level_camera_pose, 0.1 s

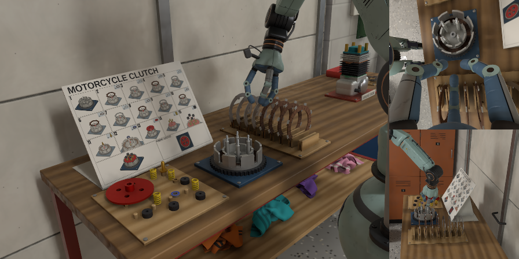R 174 321 1022, -30 88 -37, -9 36 93, 26, tips 0 -21 146, 19 11 147, -18 10 146. Base. Camera 1334, -2 37 93, 100 6 0
R544580505470588463491536593026t500500500i500500500m500500500 B500500500

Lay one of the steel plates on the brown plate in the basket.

R545580517487596474472521593026i500500499
